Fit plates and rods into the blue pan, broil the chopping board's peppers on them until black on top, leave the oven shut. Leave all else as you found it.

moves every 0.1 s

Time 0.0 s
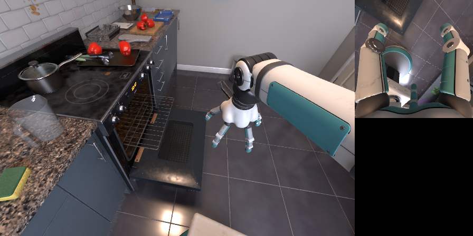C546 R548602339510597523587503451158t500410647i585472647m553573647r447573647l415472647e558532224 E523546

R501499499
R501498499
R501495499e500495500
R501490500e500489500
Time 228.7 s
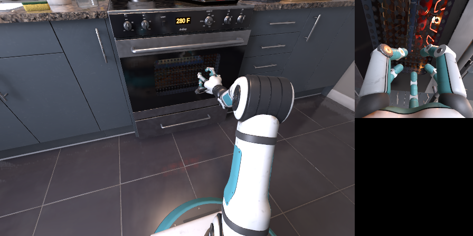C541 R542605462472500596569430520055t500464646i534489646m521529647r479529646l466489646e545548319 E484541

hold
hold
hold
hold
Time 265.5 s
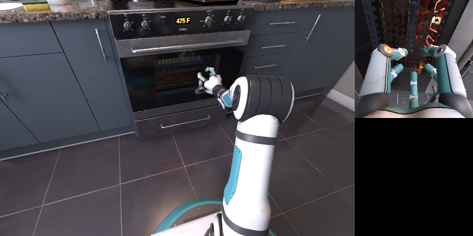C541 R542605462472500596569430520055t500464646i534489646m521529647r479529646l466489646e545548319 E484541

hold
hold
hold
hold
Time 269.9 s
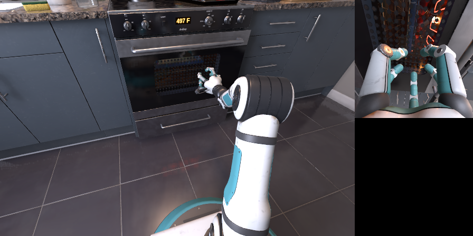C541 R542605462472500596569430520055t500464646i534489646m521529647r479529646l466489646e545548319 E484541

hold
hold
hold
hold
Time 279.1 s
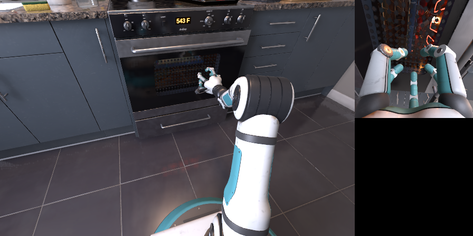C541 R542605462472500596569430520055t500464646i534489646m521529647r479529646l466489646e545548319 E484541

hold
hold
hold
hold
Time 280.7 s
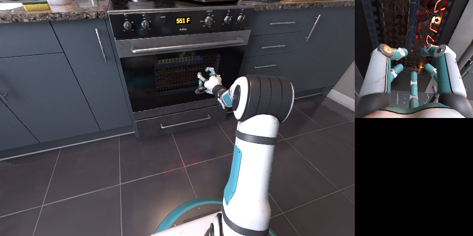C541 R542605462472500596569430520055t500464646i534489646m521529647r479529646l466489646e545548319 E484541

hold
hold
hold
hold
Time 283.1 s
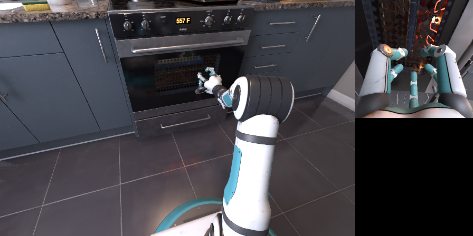C541 R542605462472500596569430520055t500464646i534489646m521529647r479529646l466489646e545548319 E484541

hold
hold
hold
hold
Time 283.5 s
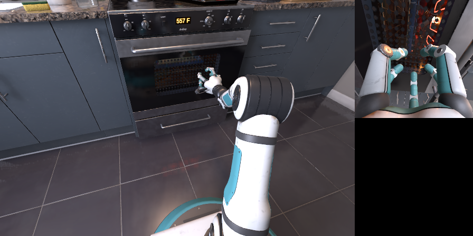C541 R542605462472500596569430520055t500464646i534489646m521529647r479529646l466489646e545548319 E484541

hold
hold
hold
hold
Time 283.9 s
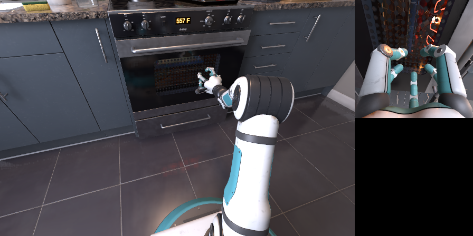C541 R542605462472500596569430520055t500464646i534489646m521529647r479529646l466489646e545548319 E484541

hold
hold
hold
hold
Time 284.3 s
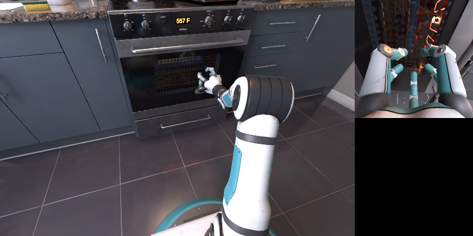C541 R542605462472500596569430520055t500464646i534489646m521529647r479529646l466489646e545548319 E484541

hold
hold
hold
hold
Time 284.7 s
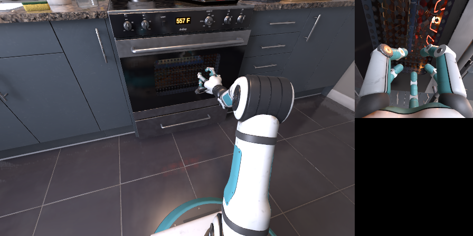C541 R542605462472500596569430520055t500464646i534489646m521529647r479529646l466489646e545548319 E484541

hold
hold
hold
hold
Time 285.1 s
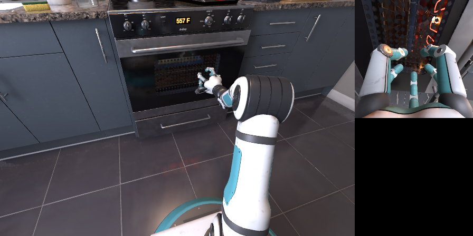C541 R542605462472500596569430520055t500464646i534489646m521529647r479529646l466489646e545548319 E484541

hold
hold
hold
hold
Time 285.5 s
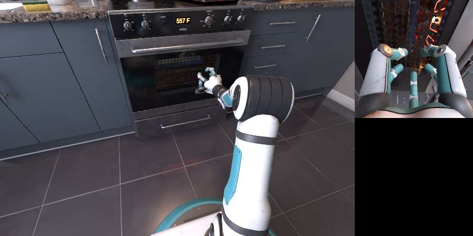C541 R542605462472500596569430520055t500464646i534489646m521529647r479529646l466489646e545548319 E484541

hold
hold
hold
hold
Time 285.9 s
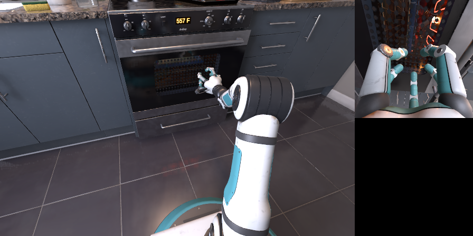C541 R542605462472500596569430520055t500464646i534489646m521529647r479529646l466489646e545548319 E484541

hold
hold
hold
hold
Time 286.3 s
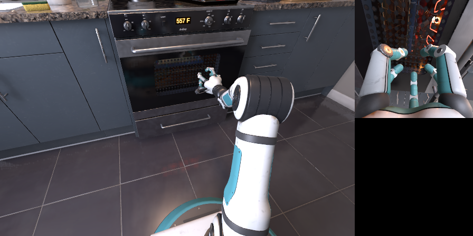C541 R542605462472500596569430520055t500464646i534489646m521529647r479529646l466489646e545548319 E484541

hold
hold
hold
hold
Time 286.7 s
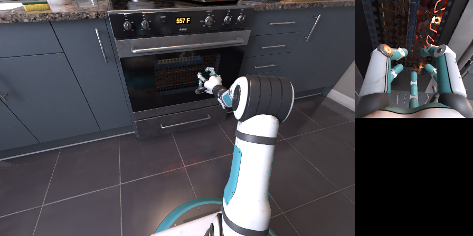C541 R542605462472500596569430520055t500464646i534489646m521529647r479529646l466489646e545548319 E484541

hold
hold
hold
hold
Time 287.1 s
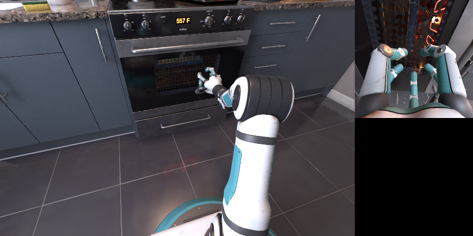C541 R542605462472500596569430520055t500464646i534489646m521529647r479529646l466489646e545548319 E484541

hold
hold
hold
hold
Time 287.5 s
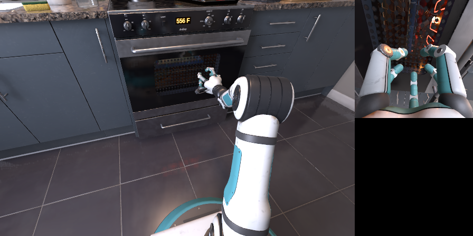C541 R542605462472500596569430520055t500464646i534489646m521529647r479529646l466489646e545548319 E484541

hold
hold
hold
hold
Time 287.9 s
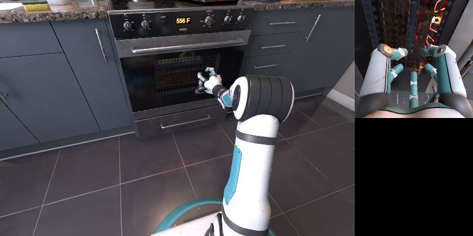C541 R542605462472500596569430520055t500464646i534489646m521529647r479529646l466489646e545548319 E484541

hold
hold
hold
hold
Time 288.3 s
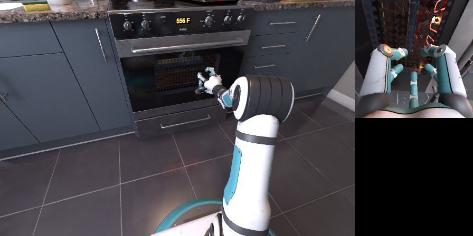C541 R542605462472500596569430520055t500464646i534489646m521529647r479529646l466489646e545548319 E484541

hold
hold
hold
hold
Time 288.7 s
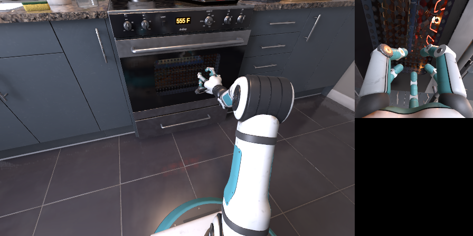C541 R542605462472500596569430520055t500464646i534489646m521529647r479529646l466489646e545548319 E484541

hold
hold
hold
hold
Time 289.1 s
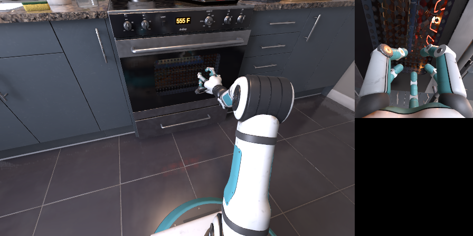C541 R542605462472500596569430520055t500464646i534489646m521529647r479529646l466489646e545548319 E484541

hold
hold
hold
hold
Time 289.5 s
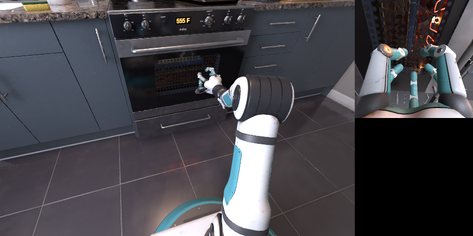C541 R542605462472500596569430520055t500464646i534489646m521529647r479529646l466489646e545548319 E484541

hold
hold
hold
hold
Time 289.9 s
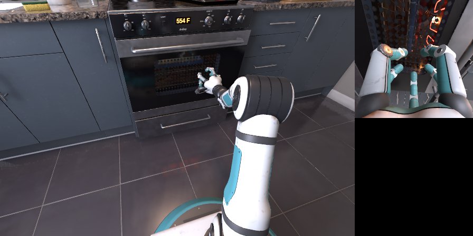C541 R542605462472500596569430520055t500464646i534489646m521529647r479529646l466489646e545548319 E484541

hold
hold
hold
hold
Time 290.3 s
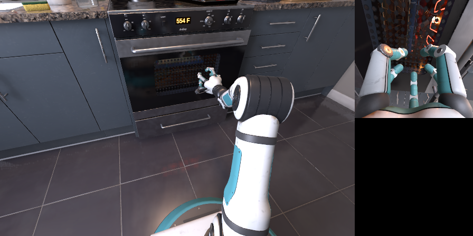C541 R542605462472500596569430520055t500464646i534489646m521529647r479529646l466489646e545548319 E484541

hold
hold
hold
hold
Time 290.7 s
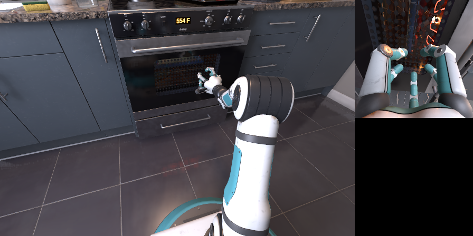C541 R542605462472500596569430520055t500464646i534489646m521529647r479529646l466489646e545548319 E484541

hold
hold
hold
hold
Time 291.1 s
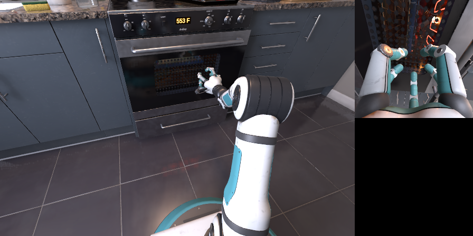C541 R542605462472500596569430520055t500464646i534489646m521529647r479529646l466489646e545548319 E484541

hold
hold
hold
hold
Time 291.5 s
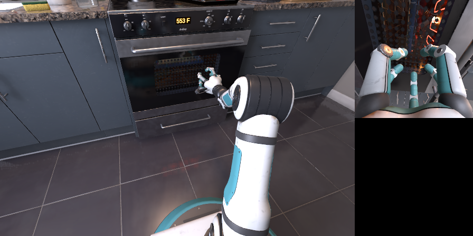C541 R542605462472500596569430520055t500464646i534489646m521529647r479529646l466489646e545548319 E484541

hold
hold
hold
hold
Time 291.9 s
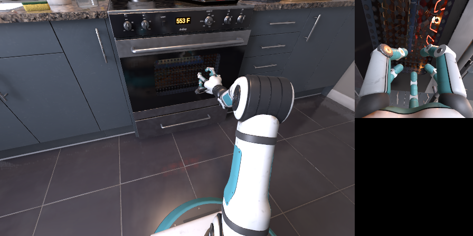C541 R542605462472500596569430520055t500464646i534489646m521529647r479529646l466489646e545548319 E484541

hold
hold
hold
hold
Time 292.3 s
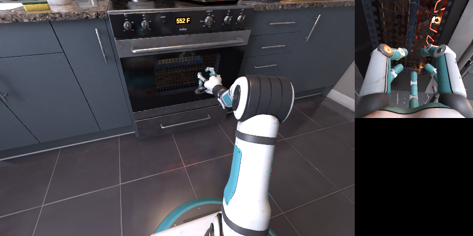C541 R542605462472500596569430520055t500464646i534489646m521529647r479529646l466489646e545548319 E484541

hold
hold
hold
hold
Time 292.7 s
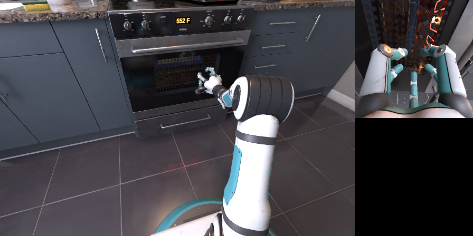C541 R542605462472500596569430520055t500464646i534489646m521529647r479529646l466489646e545548319 E484541

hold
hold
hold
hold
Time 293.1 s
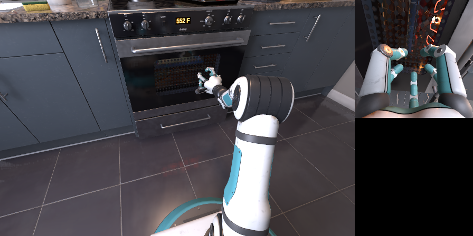C541 R542605462472500596569430520055t500464646i534489646m521529647r479529646l466489646e545548319 E484541

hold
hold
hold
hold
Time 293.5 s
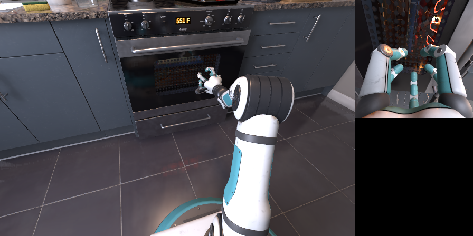C541 R542605462472500596569430520055t500464646i534489646m521529647r479529646l466489646e545548319 E484541

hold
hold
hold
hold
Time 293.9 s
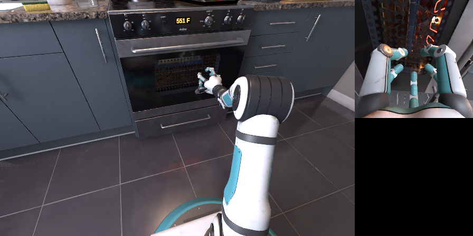C541 R542605462472500596569430520055t500464646i534489646m521529647r479529646l466489646e545548319 E484541

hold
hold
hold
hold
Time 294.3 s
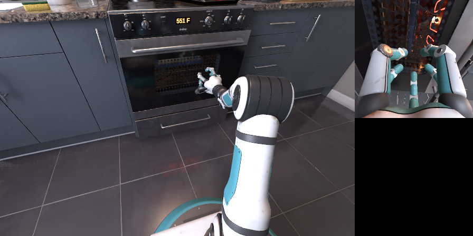C541 R542605462472500596569430520055t500464646i534489646m521529647r479529646l466489646e545548319 E484541

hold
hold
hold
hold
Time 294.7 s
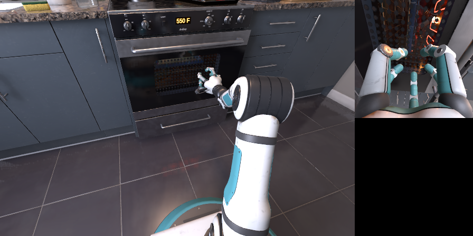C541 R542605462472500596569430520055t500464646i534489646m521529647r479529646l466489646e545548319 E484541

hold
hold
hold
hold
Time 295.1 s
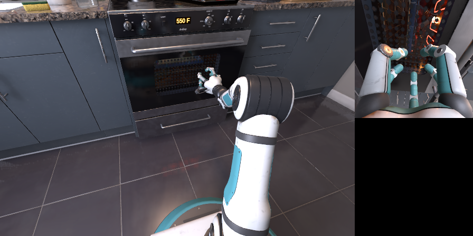C541 R542605462472500596569430520055t500464646i534489646m521529647r479529646l466489646e545548319 E484541

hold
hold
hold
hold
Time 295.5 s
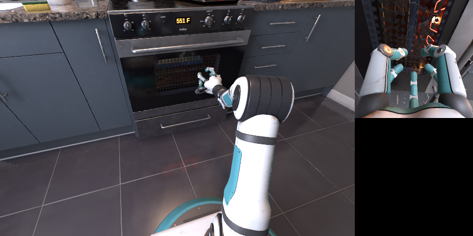C541 R542605462472500596569430520055t500464646i534489646m521529647r479529646l466489646e545548319 E484541

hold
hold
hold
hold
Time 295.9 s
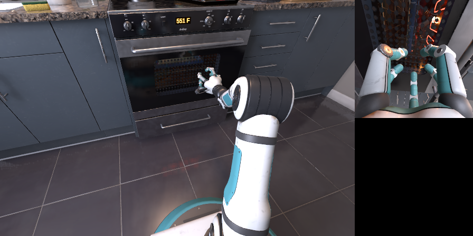C541 R542605462472500596569430520055t500464646i534489646m521529647r479529646l466489646e545548319 E484541

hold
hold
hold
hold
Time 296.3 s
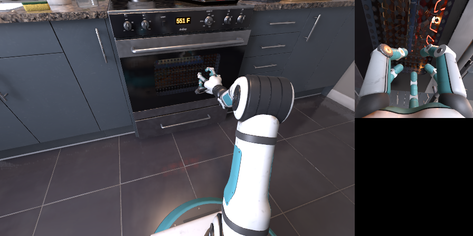C541 R542605462472500596569430520055t500464646i534489646m521529647r479529646l466489646e545548319 E484541

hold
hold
R502487500
R504473501
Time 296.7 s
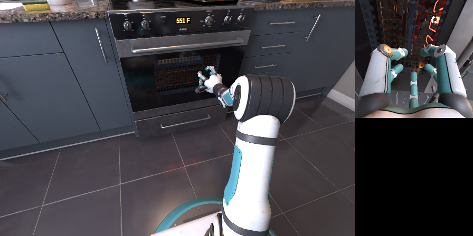C541 R542602463472500596569430520055t500464646i534489646m521529647r479529646l466489646e545547318 E484541

R507458502
R509450502
R509444502500499500500
R509444502
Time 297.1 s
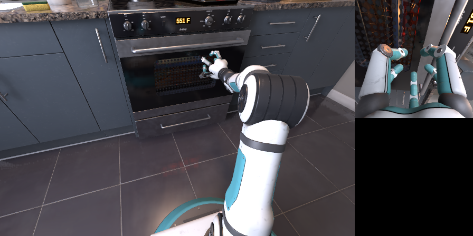C541 R546581464471500596569430520055t500464646i534489646m521529647r479529646l466489646e545543312 E484541

R510444502
R510444502
R510444502
R509444503
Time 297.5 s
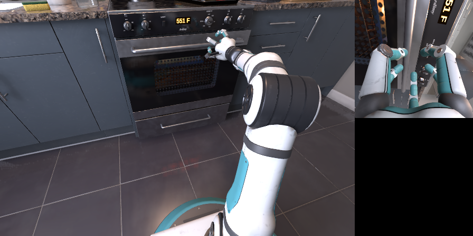C541 R550557465471500596569430521055t500464646i534489646m521529647r479529646l466489646e546541307 E484541

R506447510
R502454520
R495471532
R490488539
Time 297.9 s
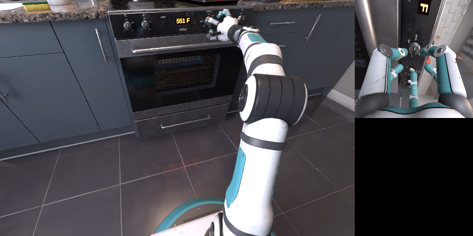C541 R549541476471500596568430521055t500464646i534489646m521529647r479529646l466489646e547545314 E484541

R490498535
R492499525
R493498520500500500500
R494499519
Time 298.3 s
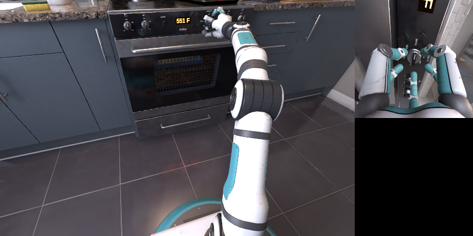C541 R546541487471501596568430521055t500464646i534489646m521529647r479529646l466489646e547554327 E484541

R495499518
R495499515
R497499509
hold
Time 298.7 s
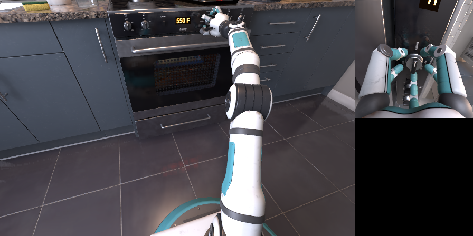C541 R545541493471500596568430521055t500464646i534489646m521529647r479529646l466489646e547561334 E484541

hold
hold
Rt500503500i498501500m498497499r502498500l503501500
Rt500506500i495502500m495494499r504495500l506502500
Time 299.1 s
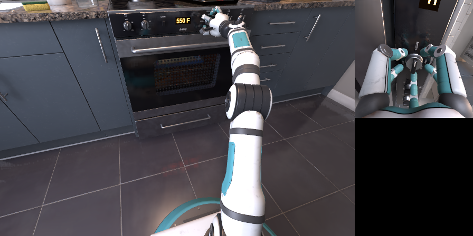C541 R545541493471500596569430521053t500466646i534489646m520528647r479528646l467490646e547561334 E484541

Rt500509500i491503500m494491499r505493500l509503500
R500499499501500499500t500510500i490503500m493491500r506491500l511503500
Rt500511500i489503500m494491500r507491500l511503500
Rt500501500i499500500m499499500r501499500l502500499
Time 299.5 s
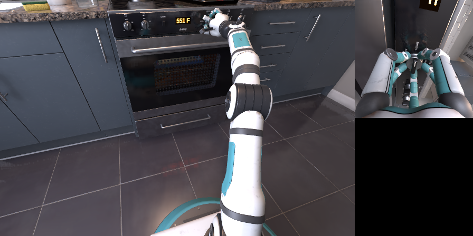C541 R545541493471500596568429520034t500475647i525492647m515520647r485520647l476492648e547561334 E484541

R500499499500500499500t500505497i493502496m495493495r504495496l507502495
Rt500511493i485505491m490486490r509488491l516505490
Rt500516491i479507488m487481487r513483488l521507488
R500499499501500498500i481506489r512484489
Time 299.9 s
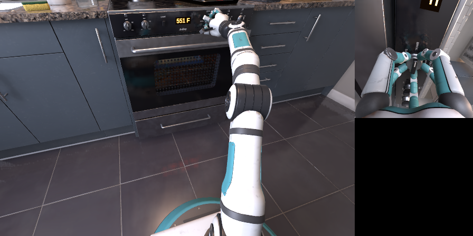C541 R544541493471500596567429520032t500476645i523493645m514520646r486519645l478493645e547561334 E484541

R500499499503500490500l519506489
R501499499506500481500
R501499499509500470500t500513493
R501499498512500461500i482504490r513485489l518507490
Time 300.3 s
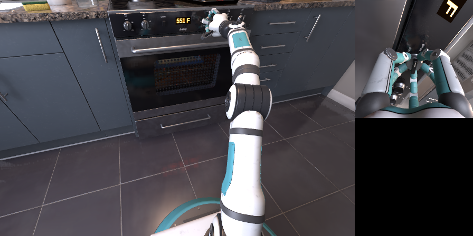C541 R544541493471500596539408512032t500476645i523493645m513520646r485519645l478493645e547561334 E484541

R500499498514500455500
R500499499514500452500
R500499499515500450500m489481487
R500499498515500450500
